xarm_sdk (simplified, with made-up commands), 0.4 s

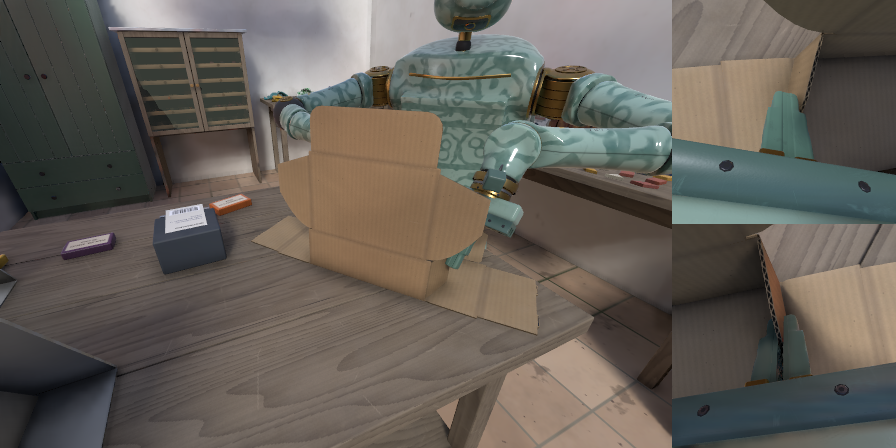R 627 -98 36, 62 7 -78, 12 -99 0, 2. L 604 163 59, 51 -17 -85, -20 -98 8, 0. Base. Camera 1064 240 365, -72 -50 -48, -57 82 -1
right.set_servo_cartesian([626.9, -97.9, 35.7, 179.7, -38.4, 7.3])
right.set_gripper_position(17)
left.set_servo_cartesian([604.3, 162.8, 59.3, 174.8, -31.9, -8.6])
left.set_gripper_position(0)
base.move(0.0, 0.0, 0.0)

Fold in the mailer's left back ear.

right.set_servo_cartesian([626.8, -100.1, 26.6, 179.4, -37.3, 7.4])
right.set_gripper_position(0)
left.set_servo_cartesian([604.5, 120.8, 58.3, 174.1, -27.0, 6.4])
base.move(0.0, 0.1, 0.0)
